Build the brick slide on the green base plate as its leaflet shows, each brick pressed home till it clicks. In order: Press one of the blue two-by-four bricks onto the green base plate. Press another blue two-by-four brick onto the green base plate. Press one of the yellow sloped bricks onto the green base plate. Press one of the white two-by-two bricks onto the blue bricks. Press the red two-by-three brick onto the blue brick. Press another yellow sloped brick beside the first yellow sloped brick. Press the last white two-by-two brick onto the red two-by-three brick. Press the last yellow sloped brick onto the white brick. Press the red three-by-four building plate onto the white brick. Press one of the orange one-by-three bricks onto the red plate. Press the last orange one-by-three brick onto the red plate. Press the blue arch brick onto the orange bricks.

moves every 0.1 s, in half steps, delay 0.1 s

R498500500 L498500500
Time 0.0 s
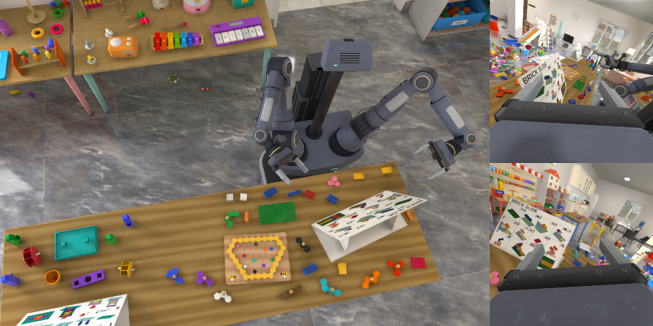C566 R565877405564507423432458440110e546847521 L694874417413507451451474583110e699842503

R498496500 L498496500
R498488500e500490500 L498488500e500490500
R500478500e500476498 L500478500e502478502
R500470500e500464498 L500468500e502468502
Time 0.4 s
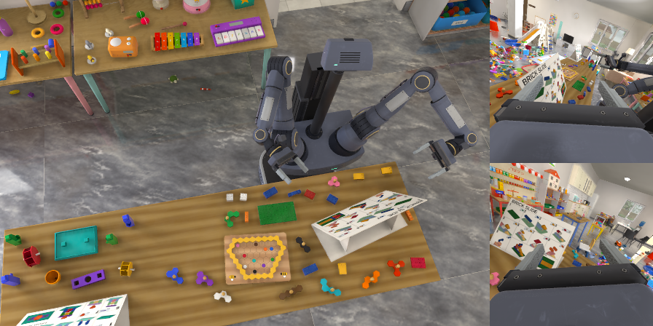C566 R565875405564507423432458440110e546847521 L694872417413507451451474583110e699841503

R498460500e500462500 L498460500e500460500
R498452500e500462502 L498452500e495456497
R498450500e503460503 L498448500e493454497
R498452500e502460502 L498452500e495456497
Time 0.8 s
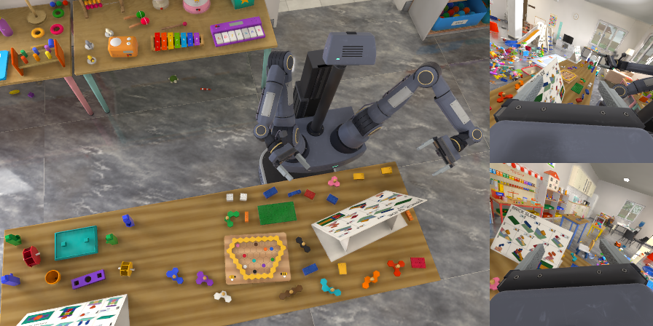C566 R565866405564507423432458440110e547838521 L694863417413507451451474583110e698833503

R498458500e500460500 L498456500e498458498
R500460500e500460500 L500458500e500460500
R500462500e500458498 L500462500e502462502
R498460500e500460500 L498462500e502462502
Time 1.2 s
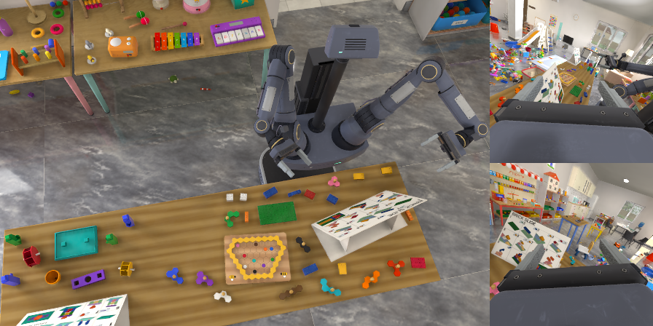C566 R565856405564507423432458440110e547830521 L694853417413507451451474583110e698823503

R498458500e500460500 L498458498e500460500
R498460500e498458500 L498458498e500460500
R498462500e498458498 L498460500e500460500
R500460500e500460500 L498460500e500460500
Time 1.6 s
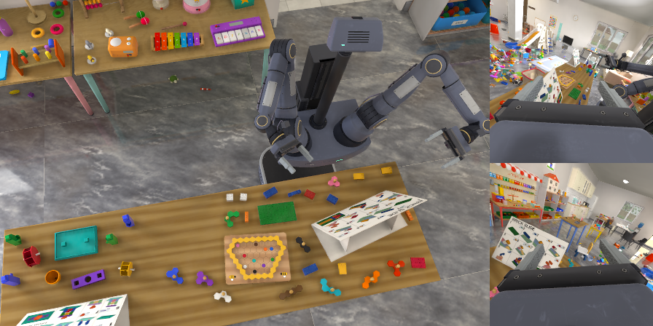C566 R565847405564507423432458440110e547820521 L694844417413507451451474583110e698814503

R500458500e500460500 L500458500e500460500
R498462500e500460500 L500460500e500462500
R498462500e500458498 L498460500e500460502
R498460500e500458500 L498458500e500460500
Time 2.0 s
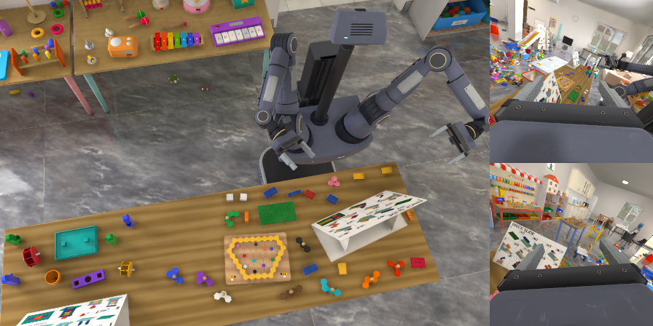C566 R565839405564507423432458440110e547812521 L694835417413507451451474583110e698805503

R498458500e500460500 L498458500e500458500
R498458500e498460500 L498460500e500460500
R498460498e498458498 L498462500e502460502
R498468498e497456497 L498468500e507464503
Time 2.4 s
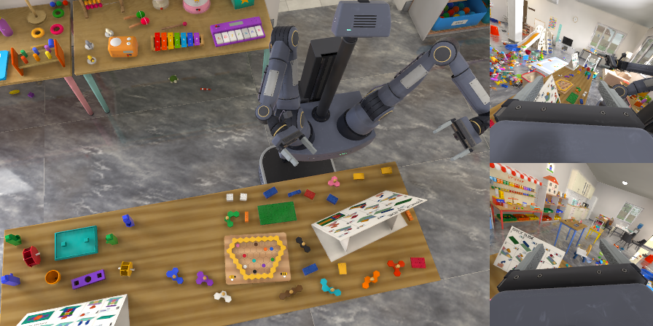C566 R565829405564507423432458440110e547803521 L694826417413507451451474583110e698796503

R500478500e497464497 L498476500e507472503
Re498484498 Le504488501
L500496500
hold
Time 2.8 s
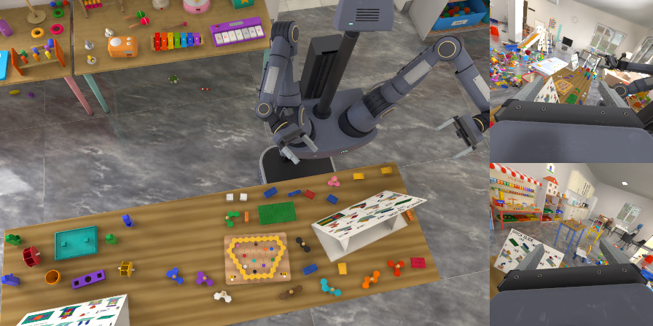C566 R565826405564507423432458440110e546795521 L694823417413507451451474583110e699790503

hold
hold
R498498500 B500497500
B499489500
B497479500
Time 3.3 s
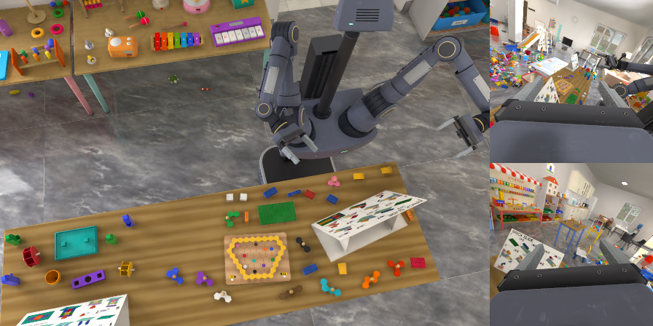C566 R565826405564507423432458440110e546796521 L694822417413507451451474583110e699791503

B496470499
B495462499
B494454499
B493447499
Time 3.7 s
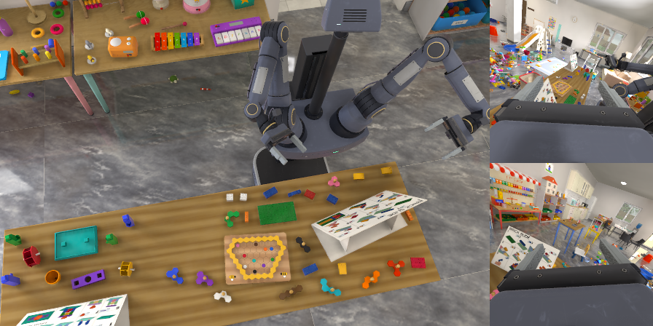C566 R552826404564507423432458440110e533795520 L681822416413507451451474583110e686790502

B493442499
B493438499
L500500500 B492433499
R494500499 B491434499
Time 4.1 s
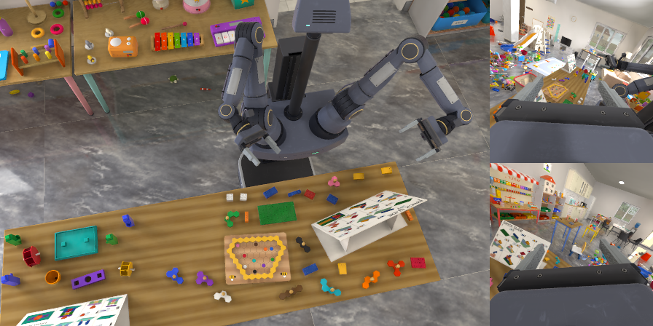C566 R527826402564507423432458440110e508796518 L655822414413507451451474583110e660790500

B491434499
B492435498
B493438498
B493442499
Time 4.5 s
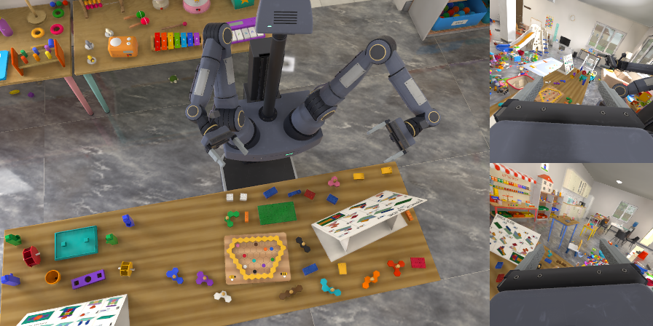C566 R496826401563507423432458440110e478796517 L625822413413507452452474583110e631790498

B493447500
B494455499
B495461499
B496470499
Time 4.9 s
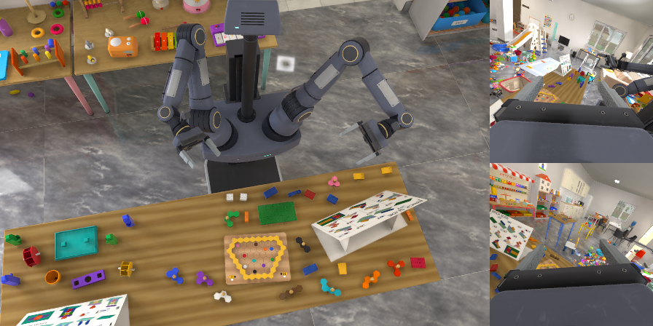C566 R472826400563507423432458440110e455796516 L601822411413507452452474584110e607790496

B498480500
B499490500
hold
hold
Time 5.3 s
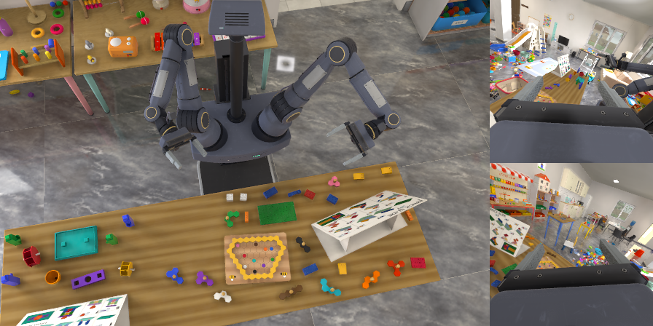C566 R462826399563507423432458441110e445796515 L590822410413507452452474584110e597790496

hold
hold
hold
L495500479502496498470
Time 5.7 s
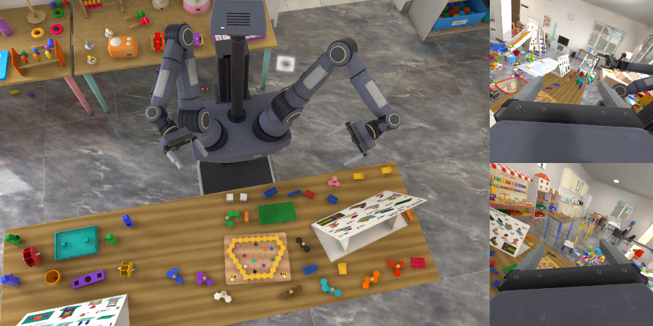C566 R462826399563507423432458441110e445796515 L591822410413507452452474584110e598790496

L492500455501492496500
L489500433502488491500
L487502415502484489500
L484502401504480489500
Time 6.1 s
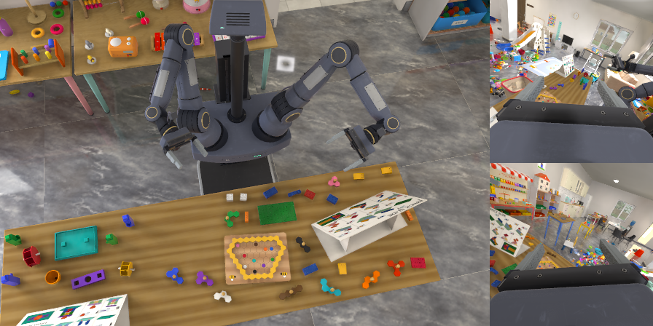C566 R462826399563507423432458441110e445796515 L590823401415511448447475581099e599791494

L484502393505478487500
L486502392505478487500
L485502391505478487500
L486502392506476488500e524518451
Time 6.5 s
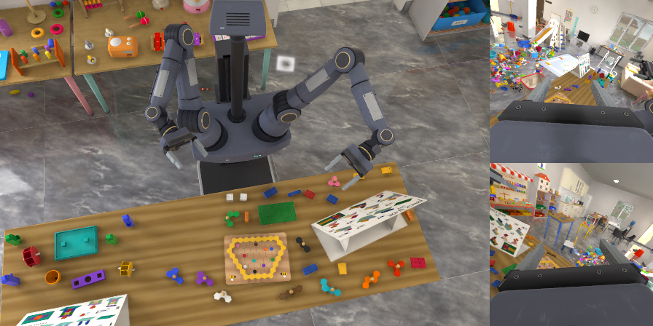C566 R462826399563507423432458441110e445796515 L587823378425520437434478571080e605794487

L483502391508476488500e520516444
L486504392508476488500
L486508394508478488500
L487520396508478488500
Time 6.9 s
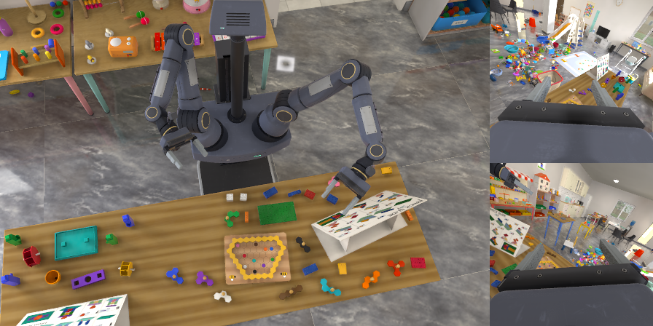C566 R462826399563507423432458441110e445796515 L583824354439529427421481559080e609798474

L485532401508476490500
L488552410510476490500
L493568424510476490500
L497586441510476490500
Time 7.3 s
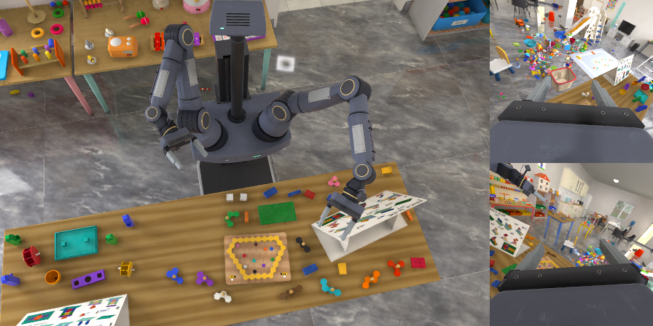C566 R462826399563507422431458441110e445796515 L580832333453539420412484544080e607800457

L499598461510478490500
L501604479510478491500
L504606491511476493500
L504608499513476493500
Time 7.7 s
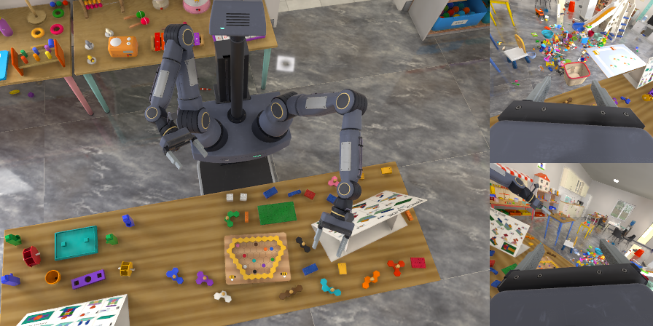C566 R462826399563507423431458441110e445796515 L580853322470548417405488527080e603802446

L505606503513478493500
L505606503513478493500
L507606503513476493500
L505604505511478493500
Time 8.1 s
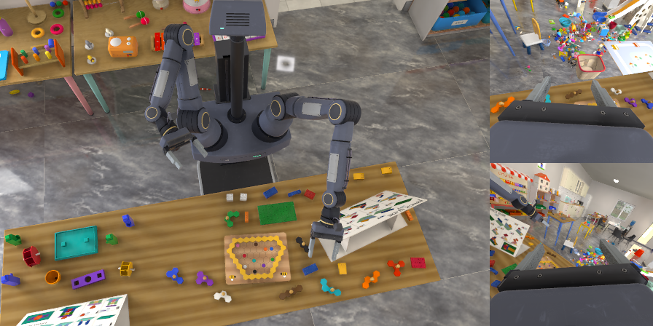C566 R462826399563507423431458441110e445796515 L581877322487557419401491509080e595803436

L505604505511478495500
L505608505514476497500
L503608503514476497500
L503604505514478497500
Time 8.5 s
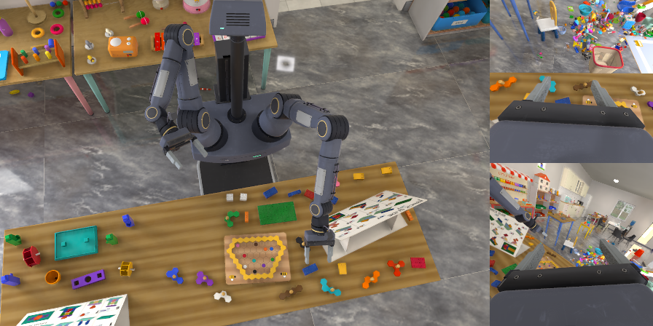C566 R462826399563507423431458441110e445796515 L583902322503564424401494491080e584808422

L503606505514478497500
L503606505514476497500
L503600505512478499500
L501586506510482500500
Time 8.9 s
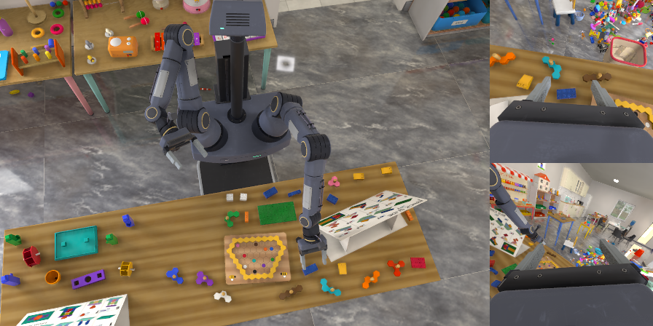C566 R462826399563507423431458441110e445796515 L584925323517572433404498473080e569820409

L503566505508484500500e448552471
L501546506506488501500
L501526504504494499500
L500510502502498500500
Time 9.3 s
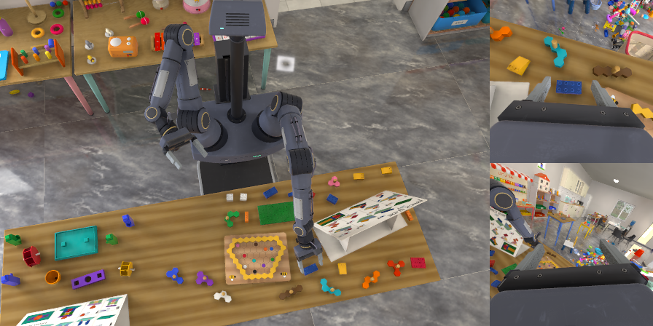C566 R462826399563507423431458441110e445795515 L584941324524576440408500462080e558832402

hold
hold
hold
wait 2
L501496504
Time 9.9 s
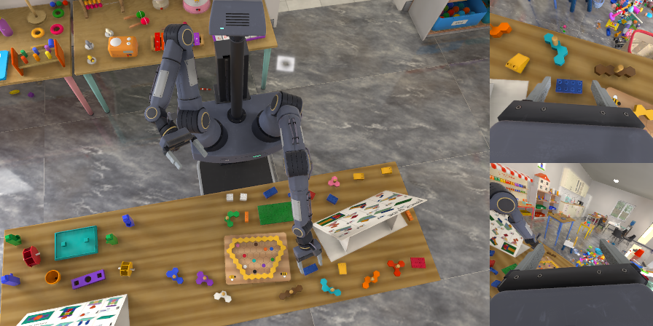C566 R462826399563507423432458441110e445795515 L584943324525577441408500461080e556833401

hold
L501498504
hold
hold
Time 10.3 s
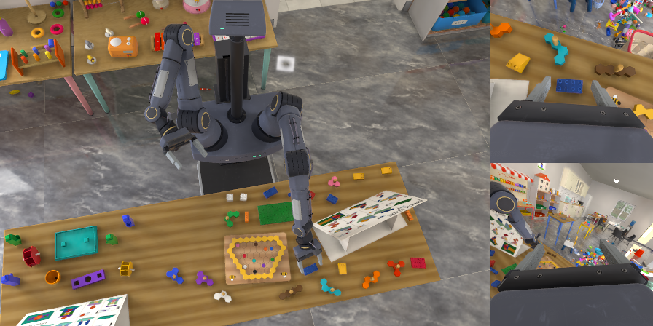C566 R462826399563507423432458441110e445795515 L584943324525577441408500461080e557833401

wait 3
L502514502
L504532501
L503540497
L503538495
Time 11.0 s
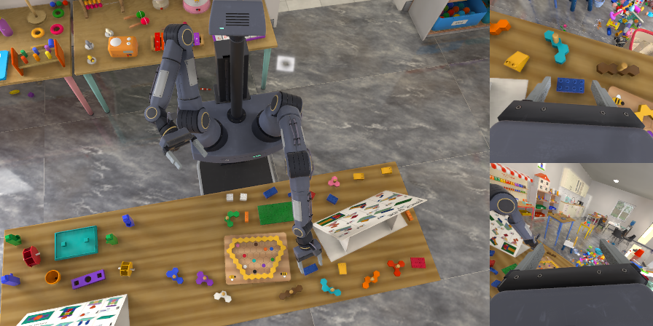C566 R462826399563507423432458441110e445795515 L585946324525577441408500461080e559836401

L501530496
L502518498
hold
L500500502
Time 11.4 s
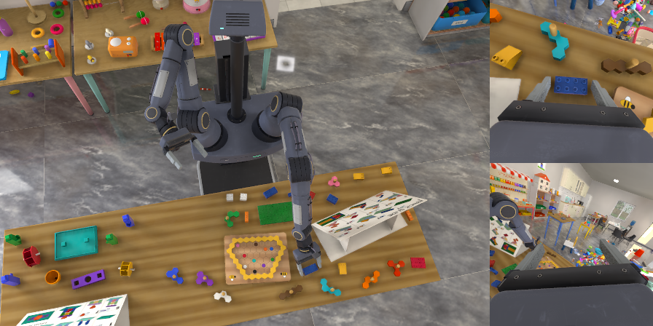C566 R462826399563507423432458441110e445795515 L585953323525577441408500461080e560842399

hold
L500498502500500500460
L500498502500500500460
L500498502500500500460
hold
L500498502498500500460
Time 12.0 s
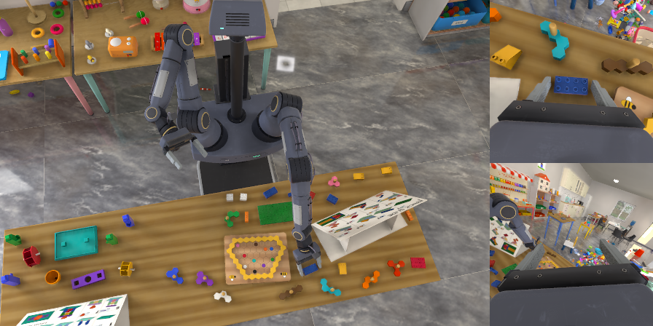C566 R462826399563507423432458441110e445795515 L585953323525577441408500461073e560842399

L500498502498500500490
L500498502500500500490
L500498500500500500490
hold
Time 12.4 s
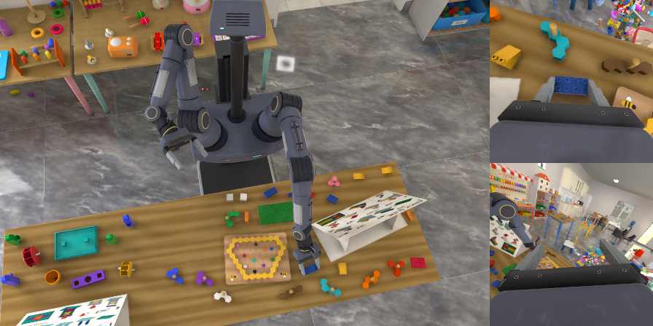C566 R462826399563507423432458441110e445795515 L585953323525577441408500461062e561842399

L500500502
hold
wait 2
L500478502
L499454506
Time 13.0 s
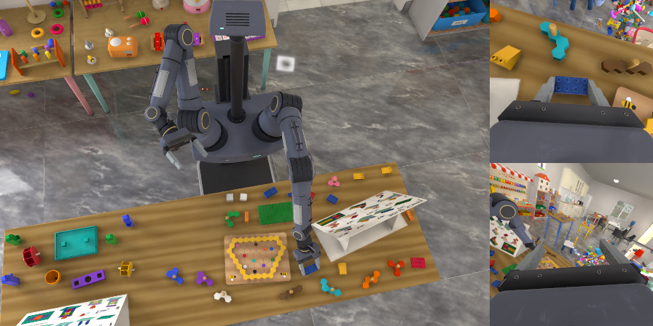C566 R462826399563507423432458441110e445795515 L585953323525576441408500461062e561842399

L495438522500502500500
L486438546500506500500
L481456576500508500500
L475476596500510500500e566444538
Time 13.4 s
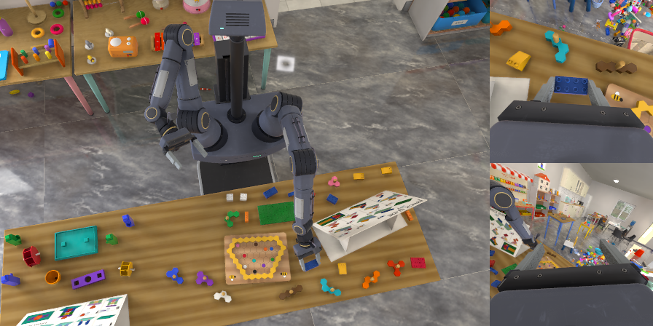C566 R462826399563507423432458441110e445795515 L584942328524576440407500463062e564830403

L470490603500512500500e557462534
L467498606500512502500
L467502606500512502500
L469504606500512500500e554498522
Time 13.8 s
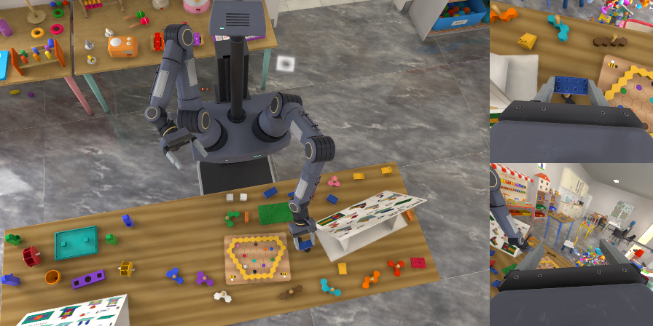C566 R462826399563507423432458441110e445796515 L577939350519576438404500471062e578821411

L469504606500510500500e547506518
L467506608500510500500
L468508604500512500500
L468512602500512500500e541538499
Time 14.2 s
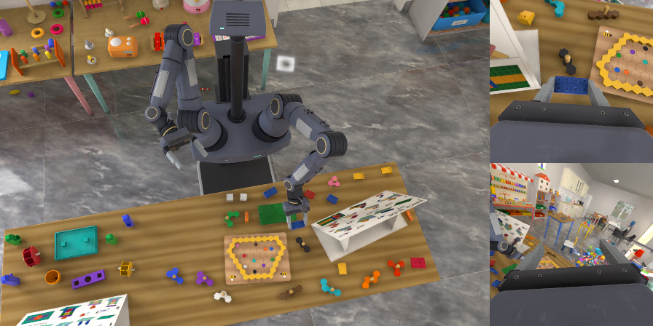C566 R462826399563507423432458441110e445796515 L570939373513576437402500479062e588821415

L475524580500508500500e537554490
L485534551500506500500
L492532527
L498524509
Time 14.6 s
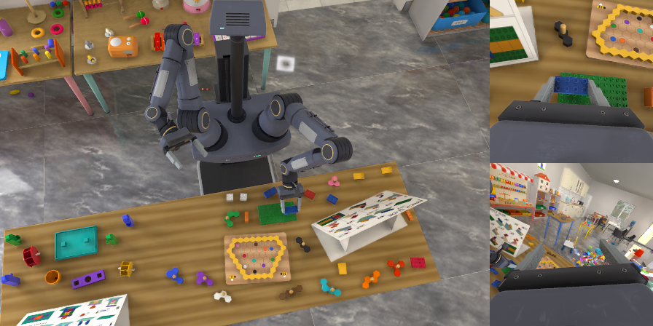C566 R462826399563507423432458441110e445796515 L564944390509576436401500486062e594831413

L500514502
hold
hold
hold
hold
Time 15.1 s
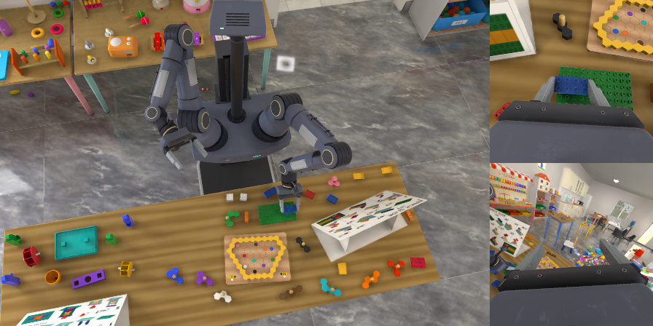C566 R462826399563507423432458441110e445796515 L564948391509576436401500486062e595836411

hold
L498506498
L497514497
L498514498
L500508500
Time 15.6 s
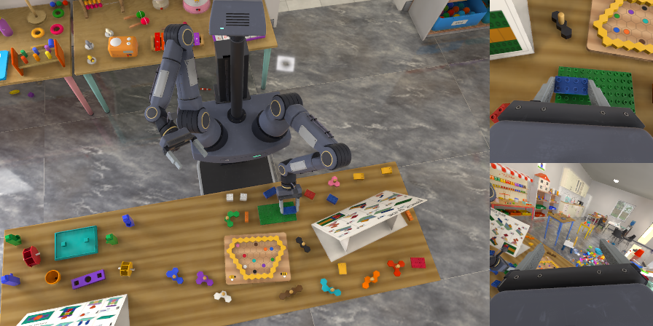C566 R462826399563507423432458441110e445796515 L564950390509576436401500486062e594837411

L500502502
L500502502
hold
L500502502502500500500
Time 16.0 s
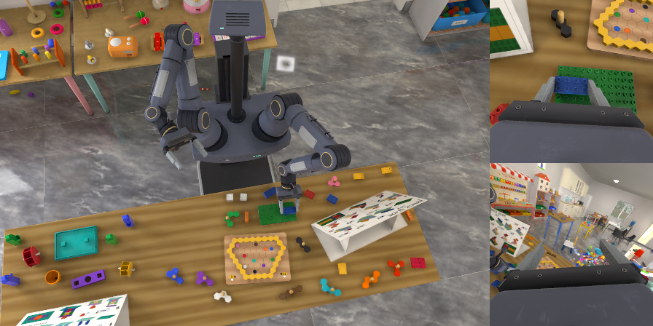C566 R462826399563507423432458441110e445796515 L564950391509576436401500486062e595839410

hold
hold
L500504502
L500508502
L500512502
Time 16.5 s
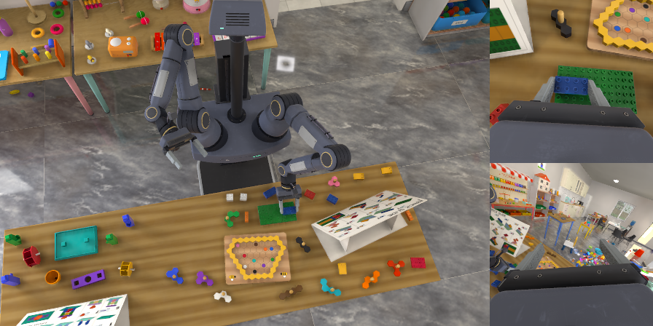C566 R462826399563507423432458441110e445796515 L564950390509576436401500486062e594839410

L500514502
L500516502504500501500
L501520504
L501522504
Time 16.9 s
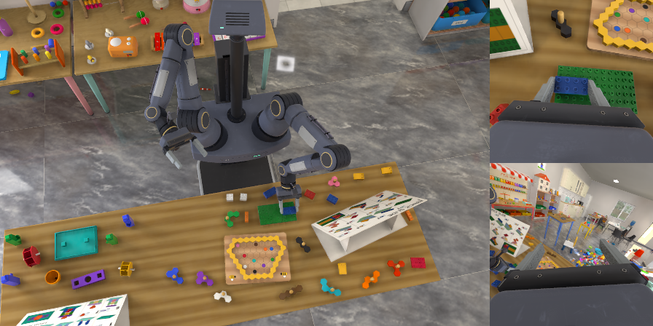C566 R462826399563507423431458441110e445796515 L564951391509576435401500486062e595839410

L501522504
hold
L501518504506500501500
hold
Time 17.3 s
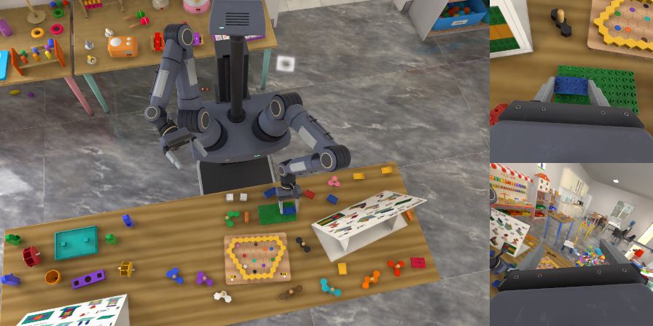C566 R462826399563507423431458441110e445796515 L564951391509576435401500486062e595840410

hold
L500508502502500502500
L500500502500500500511
L500498500
L500498500
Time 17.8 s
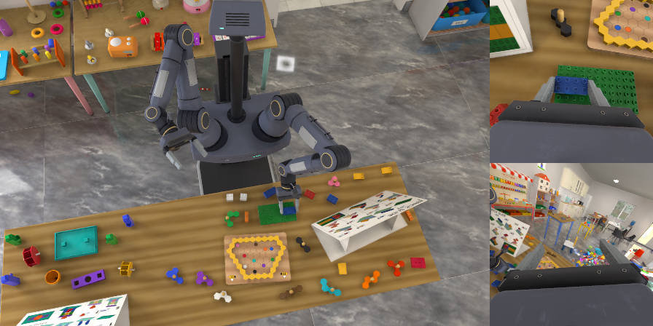C566 R462826399563507423432458441110e445796515 L564951391509576436401500486062e595840410

hold
hold
hold
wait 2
R511514495502496500460 L500478502
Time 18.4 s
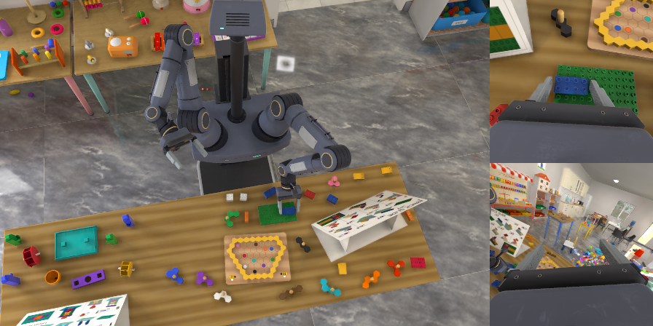C566 R462826399563507423432458441110e445796515 L564951390509576436401500486073e595840410

R524530486506492501460 L502456502e495450515
R536544477509486502460 L515440493498500500500e501428531
R545556471511482502500 L532434487496502499500e515420548
R553566469513480503460 L557436479491502498500e531426563
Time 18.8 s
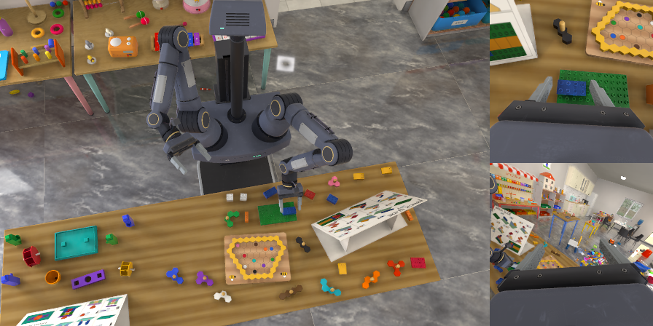C566 R467832396567510427436460435103e439791508 L565943390509576435401500486073e595830414

R556570469513480505460 L577444476489502498500e544438574
R558572468513480505473 L589452486490504500500e552448583
R559576472513478505500 L594456499490504500500e551458589
R560578476514478507500 L592460518489502498500e558470600
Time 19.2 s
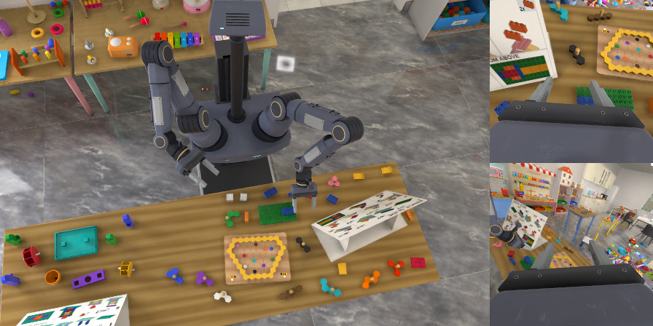C566 R479847388578519440448466422062e429783481 L581930385508571430401500489073e604815430

R559578478512478508500 L585462532489502498500e558480608
R560578484512476508500 L567468532492502500500e545486596
R561584488512476509500 L549476526494502499500e530492575
R560586494512476509500 L526488515e516498542
